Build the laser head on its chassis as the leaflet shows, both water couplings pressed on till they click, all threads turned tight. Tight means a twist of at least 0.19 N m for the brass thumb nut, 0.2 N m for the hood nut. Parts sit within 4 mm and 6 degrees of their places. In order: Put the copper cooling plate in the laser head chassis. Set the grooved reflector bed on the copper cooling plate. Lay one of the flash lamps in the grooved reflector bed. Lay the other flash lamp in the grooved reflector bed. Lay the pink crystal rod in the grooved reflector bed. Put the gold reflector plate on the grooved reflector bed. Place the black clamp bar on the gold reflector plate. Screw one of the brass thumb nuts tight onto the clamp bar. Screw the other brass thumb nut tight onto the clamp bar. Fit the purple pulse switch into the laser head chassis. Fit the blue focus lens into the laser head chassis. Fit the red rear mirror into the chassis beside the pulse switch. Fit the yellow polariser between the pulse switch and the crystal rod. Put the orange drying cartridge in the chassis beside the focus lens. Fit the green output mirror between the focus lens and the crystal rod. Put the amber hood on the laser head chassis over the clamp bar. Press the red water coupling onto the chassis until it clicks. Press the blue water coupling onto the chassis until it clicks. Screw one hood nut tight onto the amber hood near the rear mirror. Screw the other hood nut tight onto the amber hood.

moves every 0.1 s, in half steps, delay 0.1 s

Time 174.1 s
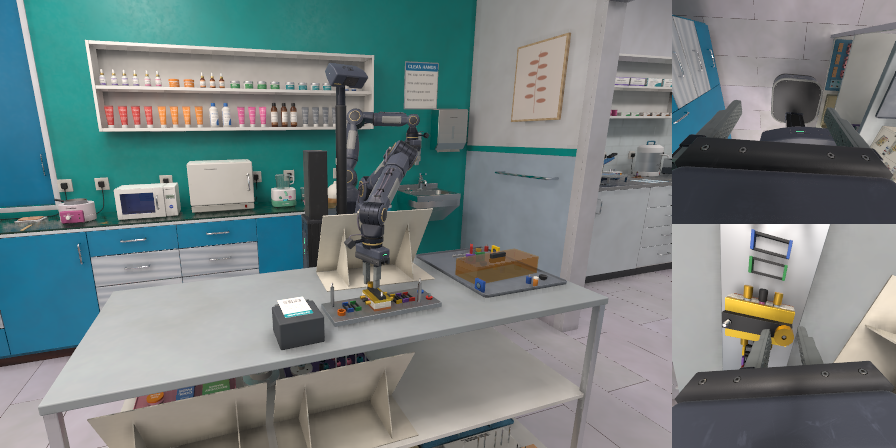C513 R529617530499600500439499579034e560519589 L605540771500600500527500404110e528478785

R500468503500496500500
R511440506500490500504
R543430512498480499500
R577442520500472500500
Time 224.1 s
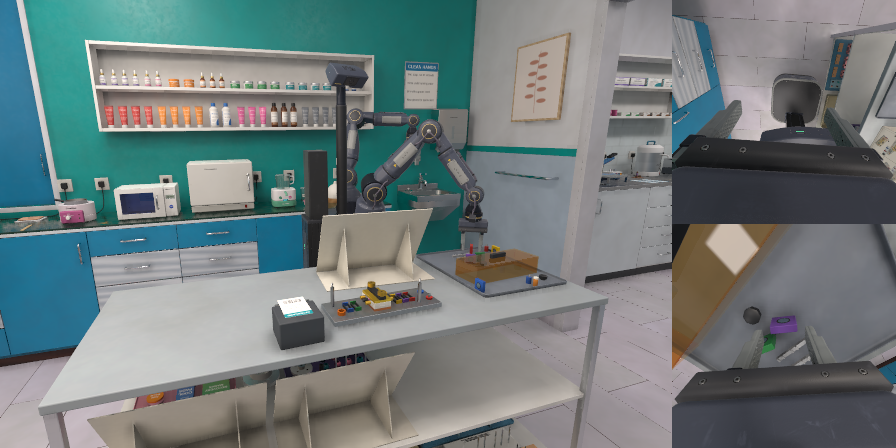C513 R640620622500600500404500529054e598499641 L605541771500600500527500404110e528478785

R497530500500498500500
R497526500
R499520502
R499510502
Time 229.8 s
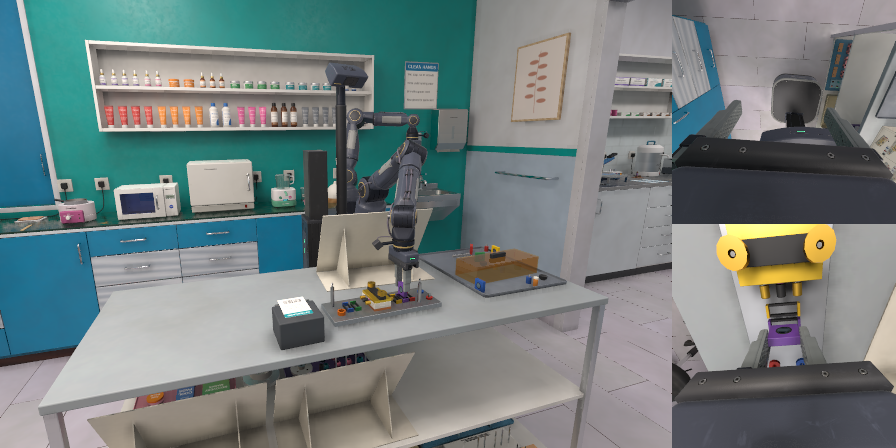C513 R553620528501600500466501594039e569519592 L605540771500600500527500404110e528478785

R499504502
R499506502
R497508500
R497510500
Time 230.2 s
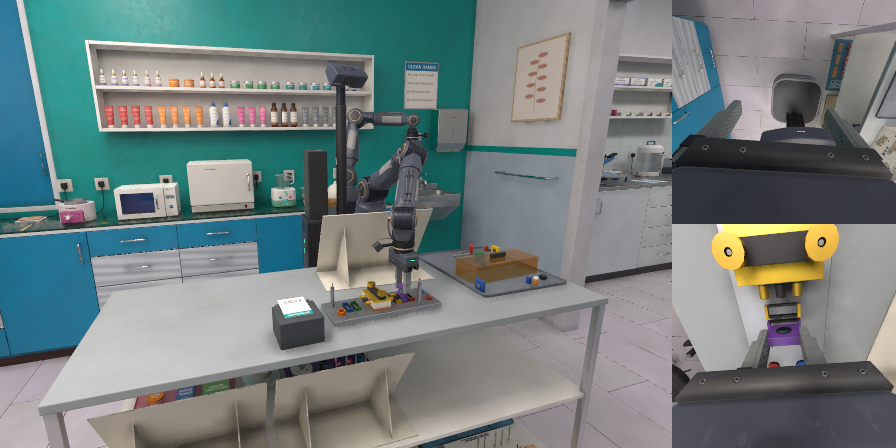C513 R553622529501600500466501594039e569519592 L605540771500600500527500404110e528478785

R497512500
R499508502500500500500
R499502502
R499500502
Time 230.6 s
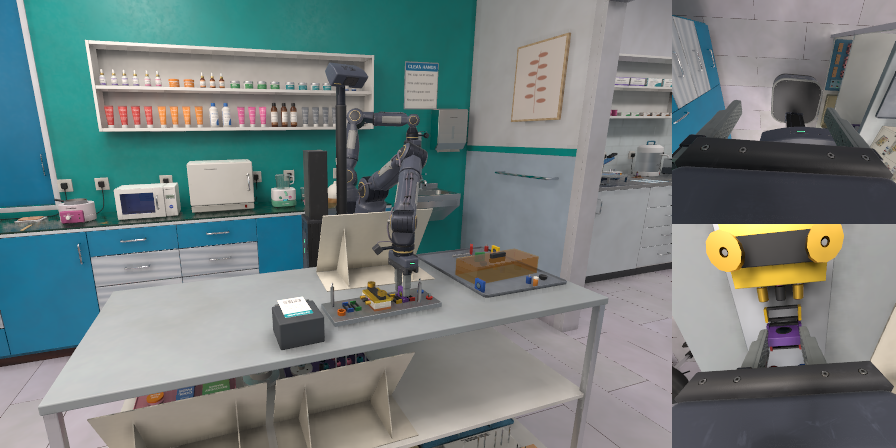C513 R553624528501600500466500594039e569521591 L605540771500600500527500404110e528478785

hold
hold
R499500502500500500511
hold
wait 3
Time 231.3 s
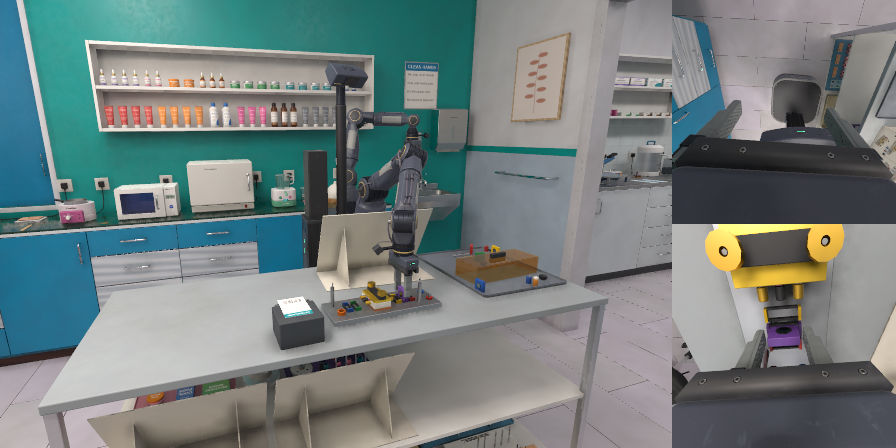C513 R553624529501600500466500594050e569521591 L605540771500600500527500404110e528478785

hold
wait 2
R499472502
R500444503500500500504
R511416506
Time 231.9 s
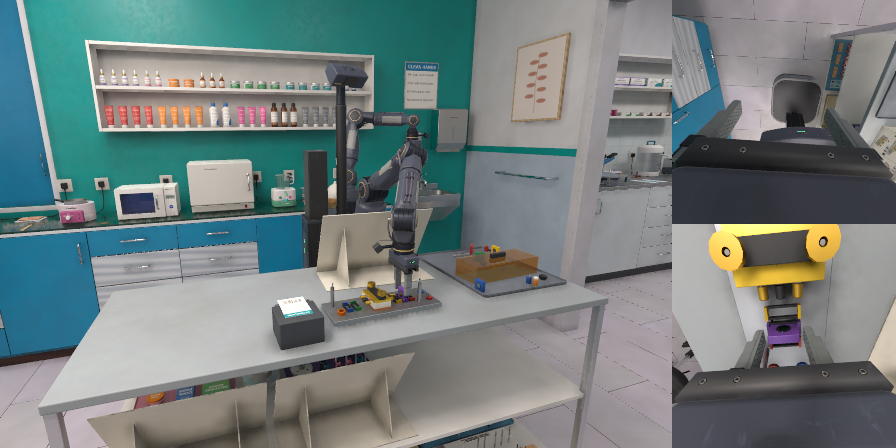C513 R553619529501600500466500594050e569518593 L605540771500600500527500404110e528478785

R524408511
R551414518
R571436525500502500500
R592462531
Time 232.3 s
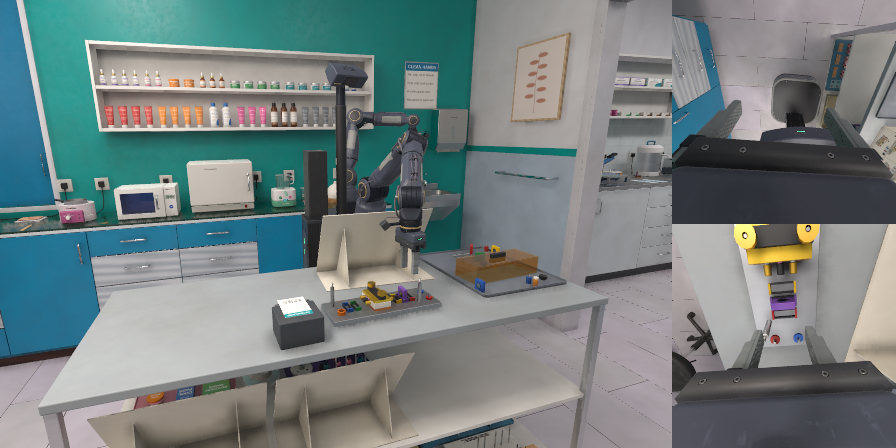C513 R563602532501600500466501594054e572507601 L605540771500600500527500404110e528478785

R595486533
R601502535
R601510535
R598514536
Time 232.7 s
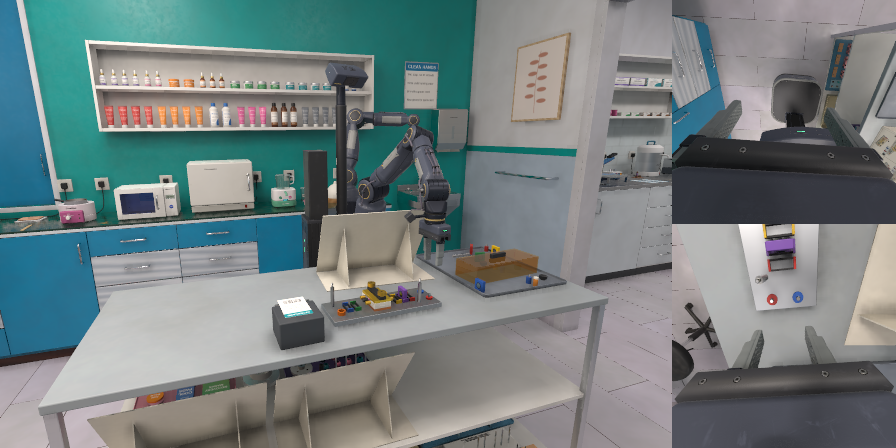C513 R584601539500600500466500594054e579505607 L605540771500600500527500404110e528478785

R598516536500502500500
R599518534
R599518534
R599520534
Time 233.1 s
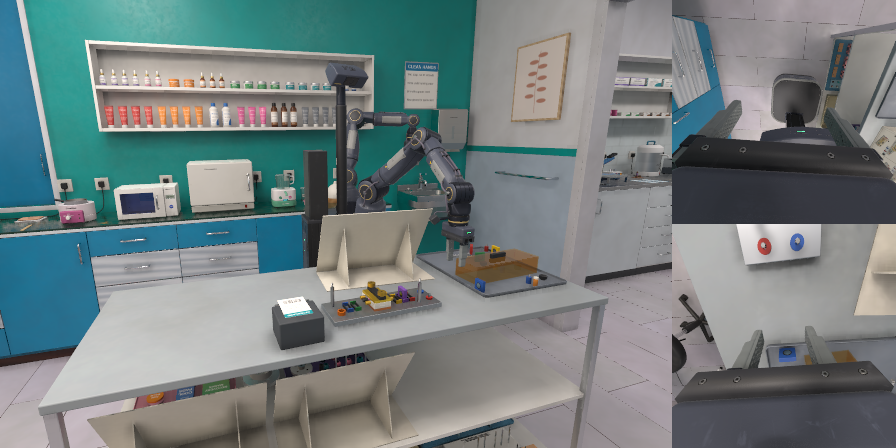C513 R605606546500600500467500595054e588508612 L605541771500600500527500404110e528478785

R592522534
R580534530
R565544523
R536546512
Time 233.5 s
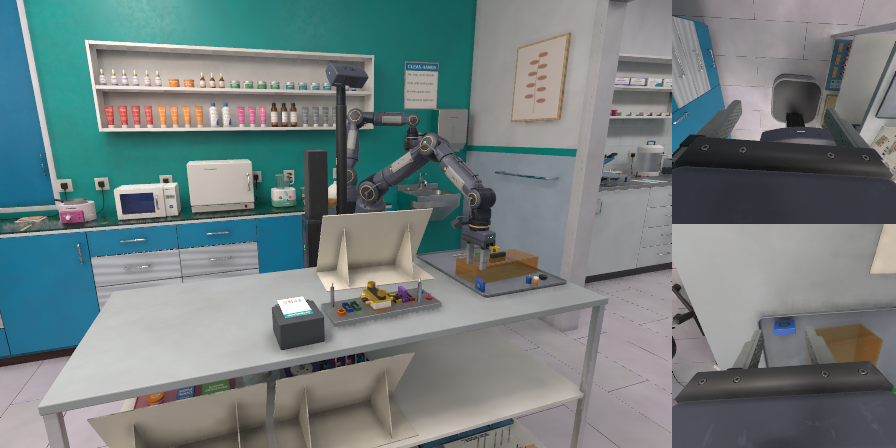C513 R621611551500600500467500594054e594512614 L605541771500600500527500404110e528478785

R515540506
R500524503
hold
hold
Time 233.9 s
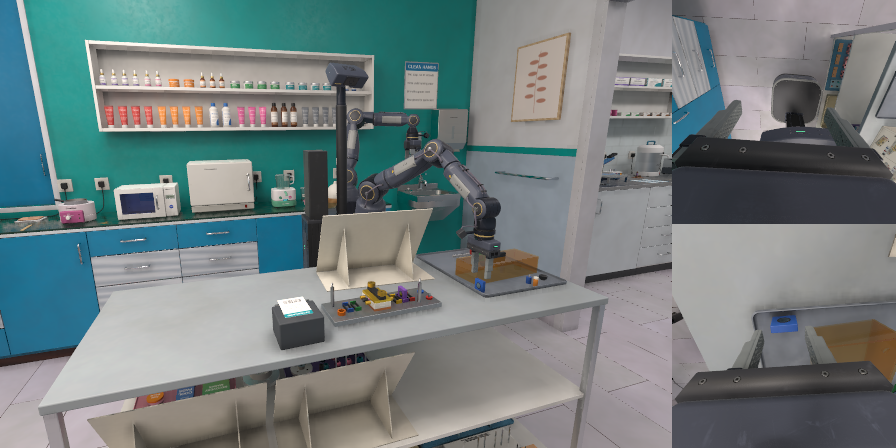C513 R624619552500600500467500595054e598518613 L605540771500600500527500404110e527478785

hold
R498510503500502500496
R498522503
R496530502
R498528499
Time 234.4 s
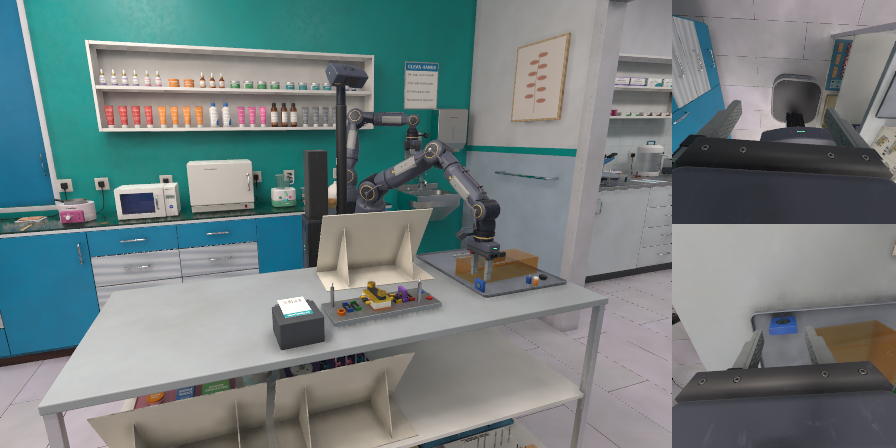C513 R624621552500600500468500595050e599519613 L605541771500600500527500404110e528478785

R497526500
R499520502
hold
R499502502
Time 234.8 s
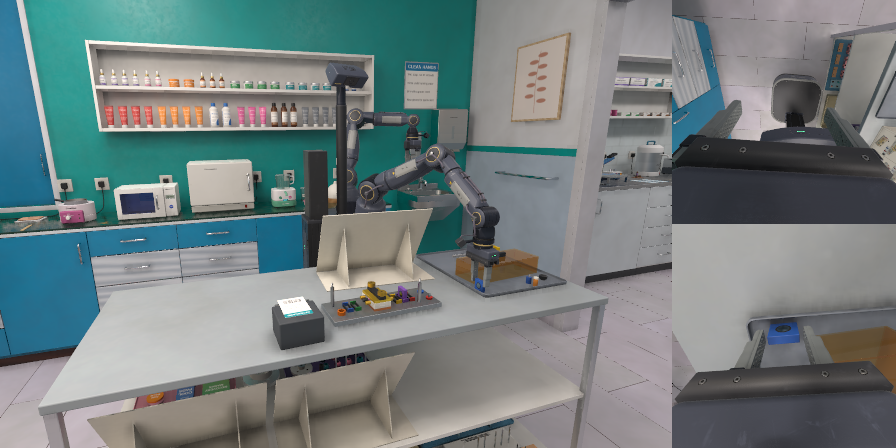C513 R624627552500600500468500595050e600523611 L605540771500600500527500404110e528478785

R497498500
R497498500500500500485
hold
hold
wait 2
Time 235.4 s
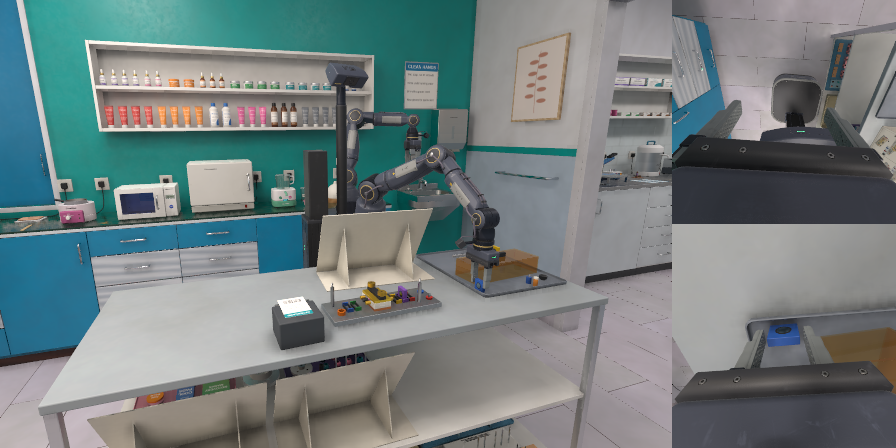C513 R624627552500600500468500595048e600523611 L605540771500600500527500404110e528478785

hold
hold
R499498502500500500494
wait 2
R497472500
R494442501
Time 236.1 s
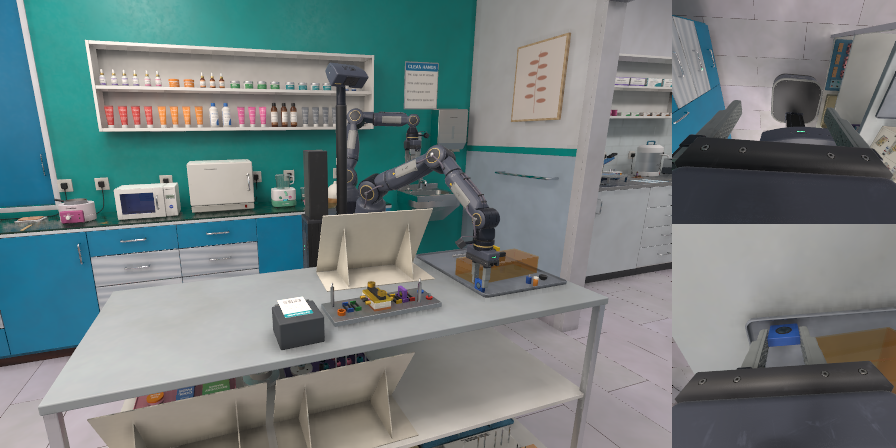C513 R624627552500600500468500595039e600523611 L605541771500600500527500404110e528478785

R481412496
R464402491
R437408481
R418426473
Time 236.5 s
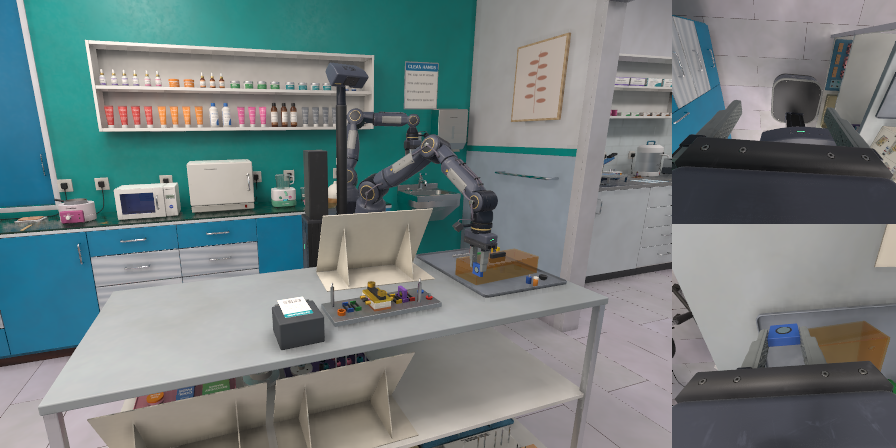C513 R618608550500600500468500595039e593511614 L605541771500600500527500404110e528478785

R403452470
R395468467
R392482464500498500500
R390488463
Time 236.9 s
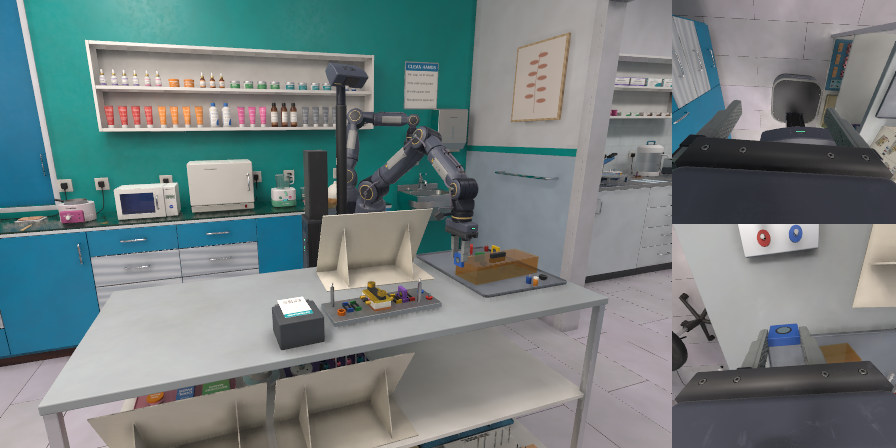C513 R597600543500600500468500595039e584505611 L605540771500600500527500404110e528478785

R389494465
R389494465
R389494465
R390494463
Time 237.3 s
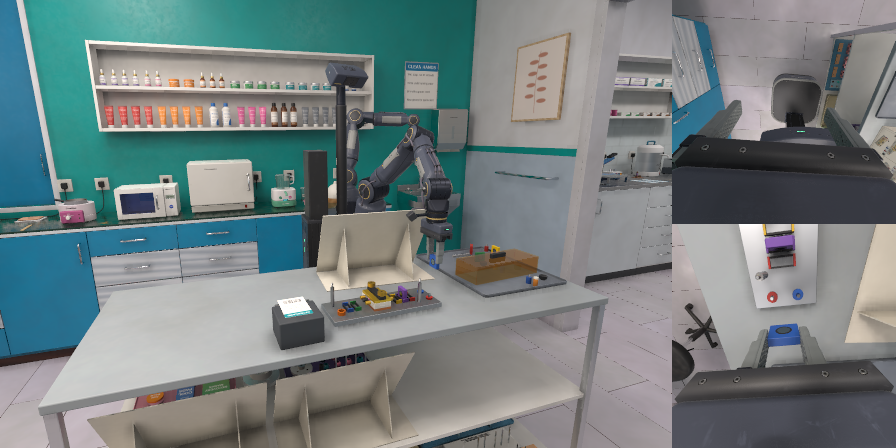C513 R574600535500600500467500594039e576505605 L605540771500600500527500404110e528478785

R389496465
R389496465
R388494463
R388494463
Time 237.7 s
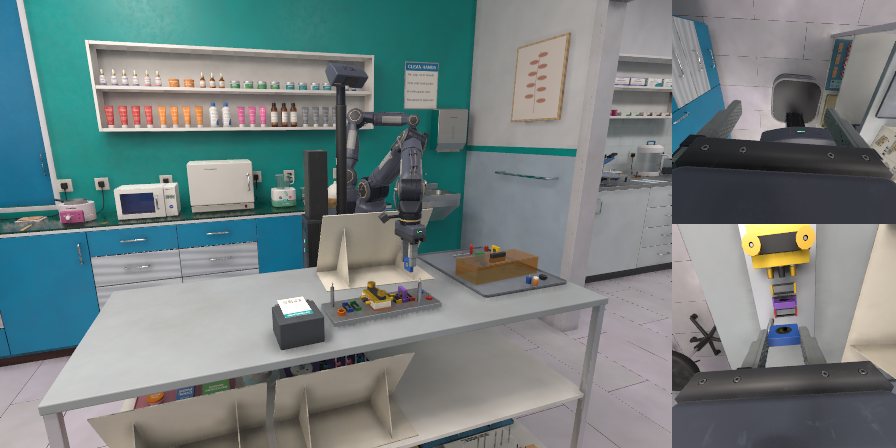C513 R552599527500600500467500594039e567509598 L605540771500600500527500404110e528478785

R389496465
R391498466499498502500
R390504463
R394514465
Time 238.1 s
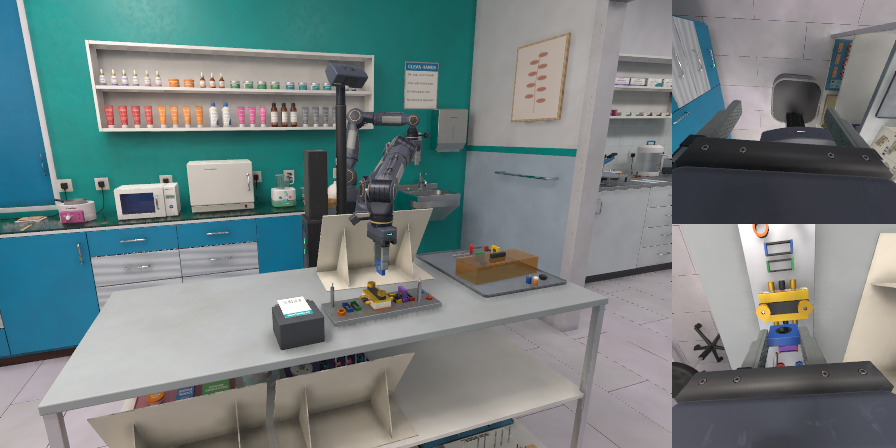C513 R529599520500600500466500594039e556517589 L605540771500600500527500404110e528478785

R397532468
R407550471
R436566479
R461572488498500499500
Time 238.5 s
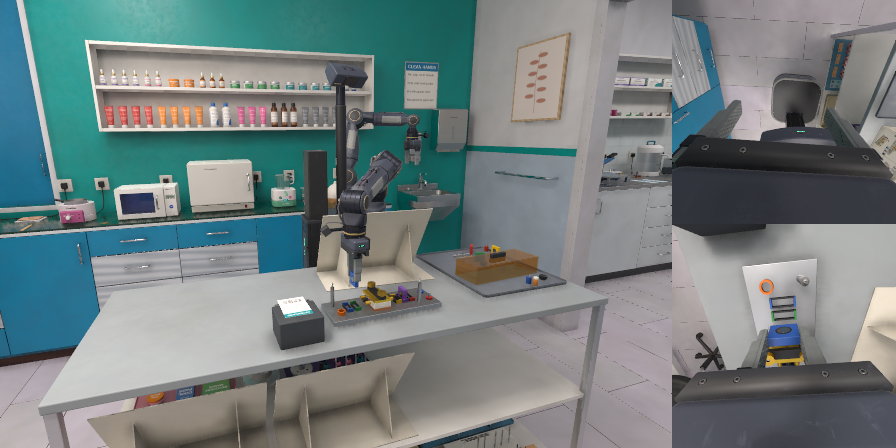C513 R512607514499600500466500594039e546527584 L604540771500600500527500404110e528478785

R484562495
R493546500
R500522500
hold
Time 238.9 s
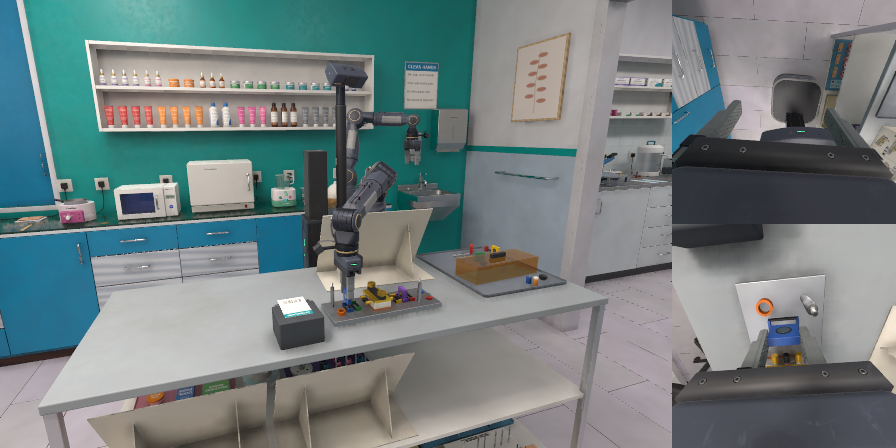C513 R509619513500600500466500594039e541536580 L604540771500600500527500404110e528478785

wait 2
R500498503
R500500503501500498500
R500504503
R500506503
R500504503
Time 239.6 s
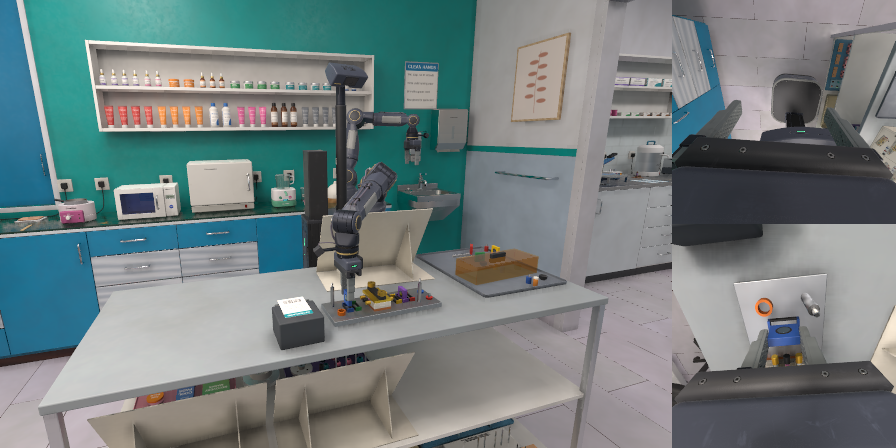C513 R509620513501600500466500594039e540537580 L604540771500600500527500404110e528478785

R499504502
R499504502
R499506502
R499506502
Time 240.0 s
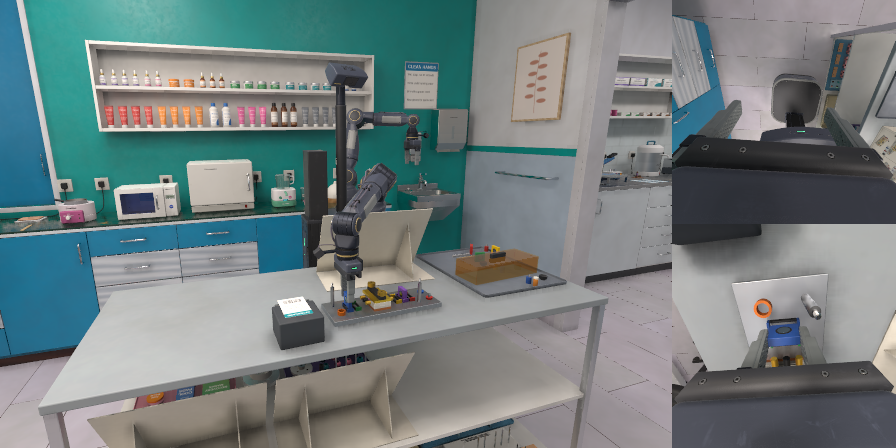C513 R509621513501600500466500594039e540538580 L604540771500600500527500404110e528478785

R499508502
R499508502
R500508503
R500506503
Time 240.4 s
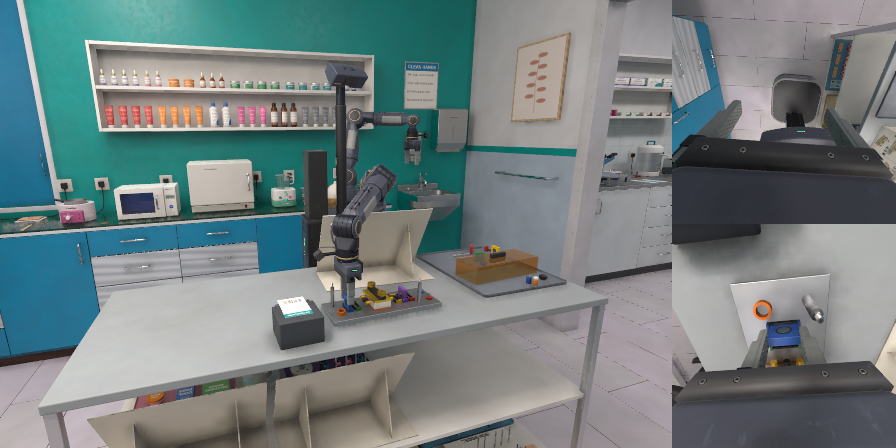C513 R509623513501600500466500594039e540539580 L604540771500600500527500404110e528478785

hold
hold
R499500502500498500511
hold
hold
